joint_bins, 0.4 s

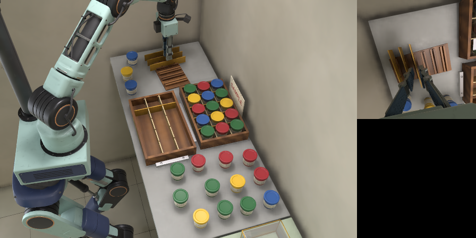R joints -41 47 10 75 -8 59 41, 438 441 77, 0 0 -100, 20 -98 0, 18. Torso joints 315. Base. Camera 255 -836 1130, 12 65 -75, 98 -18 0

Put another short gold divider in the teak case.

127 137 127 129 127 118 127 33 128 128 128 128
